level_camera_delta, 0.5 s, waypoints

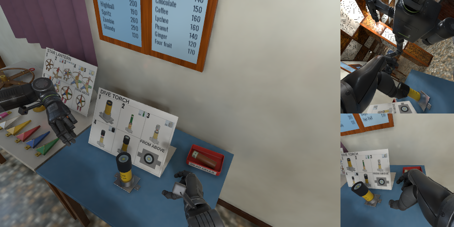R 48 587 306, -59 71 40, 56 0 83, 36, tips 15 11 124, 15 82 126, 7 43 74, -10 40 66, -21 40 59. L -318 558 454, 56 76 -32, -31 55 77, 80, tips 15 1 125, 24 -94 126, 6 -94 125, -10 -41 66, -21 -39 60. Base. Camera 819, 5 67 74, 100 -7 0

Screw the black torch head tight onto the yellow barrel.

done
